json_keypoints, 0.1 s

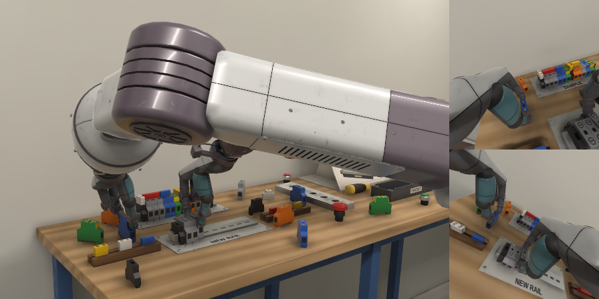R 761 383 57, 2 3 -100, 99 11 2, 18, tips 21 33 152, 23 86 155, 9 56 78. L 825 530 53, 9 -33 -94, -98 -20 -2, 20, tips 22 -29 153, 23 -86 154, 9 -54 92. Camera -261 860 451, 86 -46 -20, -47 -88 2
{"right": {"points": [758.7, 380.0, 176.5, 742.2, 381.2, 56.2, 779.8, 385.6, 57.0], "thumb": [20.8, 32.8, 151.6], "index": [22.8, 86.4, 155.1], "middle": [8.6, 55.6, 78.3]}, "left": {"points": [813.7, 570.2, 165.8, 804.9, 526.0, 52.8, 844.5, 534.1, 53.8], "thumb": [21.8, -29.2, 153.4], "index": [22.6, -85.9, 154.4], "middle": [8.9, -54.1, 92.4]}}

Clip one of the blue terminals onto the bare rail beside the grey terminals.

{"right": {"points": [758.7, 380.1, 170.6, 750.6, 381.3, 50.3, 773.8, 384.0, 51.0], "thumb": [23.1, 46.8, 149.5], "index": [25.7, 64.6, 149.7], "middle": [8.6, 55.6, 78.2]}, "left": {"points": [816.4, 571.4, 163.3, 808.2, 527.2, 50.4, 845.8, 534.9, 51.2], "thumb": [20.7, -30.4, 153.4], "index": [22.5, -83.0, 154.4], "middle": [8.8, -54.2, 92.6]}}
